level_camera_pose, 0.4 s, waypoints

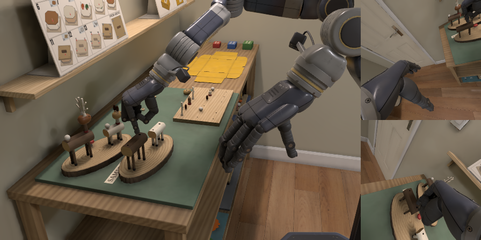R -128 437 814, -11 99 -7, -95 -12 -29, 0, tips 21 44 80, 18 48 125, 6 44 74, -10 40 66, -22 39 60. L 123 332 512, 0 100 0, 99 0 12, 96, tips 15 12 123, 21 -106 124, 4 -106 125, -13 -107 122, -28 -104 102. Base. Camera 565, -2 45 89, 100 3 0
R468609454489599493405488471000t500500500i500500500m500500500r500500500l500500500 L531583378500600500599500512096t500500500i500500500m500500500r500500500l500500500 B500500500

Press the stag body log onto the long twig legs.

R468614454490599493406488469000i499500500
